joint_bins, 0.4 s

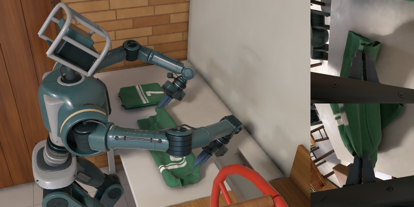R joints 95 32 -113 64 -58 109 -62, 452 -258 880, -64 -1 -77, 77 1 -64, 4. L joints 94 25 -110 66 127 -107 -49, 441 173 880, -65 -1 -76, 76 2 -65, 4. Torso joints 325. Base. Camera -5 -1207 1863, 24 80 -56, 96 -29 -1

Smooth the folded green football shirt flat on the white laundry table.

118 113 128 97 123 129 113 13 119 116 128 100 121 126 113 12 128 128 128 128
